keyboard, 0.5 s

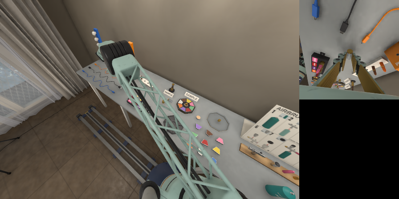R -206 722 719, 50 85 -15, 29 0 96, 23. Base. Camera 767, 0 81 59, 100 0 0

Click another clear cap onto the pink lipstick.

> d6 f1 s2 i2 q19 j20 x22
